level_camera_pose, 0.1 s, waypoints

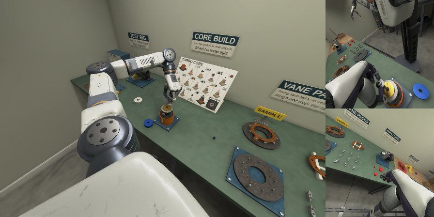R 530 246 -362, 0 100 0, 84 0 54, 96, tips 15 -12 123, 21 106 124, 4 106 125, -13 107 122, -28 104 102. L 30 381 472, -18 98 -10, -51 0 86, 13, tips 17 -25 107, 18 -61 108, 7 -44 68, -10 -41 60, -21 -40 55. Base. Head 57 43. Camera 1422, 0 69 73, 100 0 0
R633561160500600500584500554096t500500500i500500500m500500500r500500500l500500500 L508595368482598490449500586013t500500500i500500500m500500500r500500500l500500500 B500500500 E500500

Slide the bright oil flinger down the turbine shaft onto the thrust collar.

R633562160 L506596369482598490449500586009t499498498i500504498l501500500 E495500
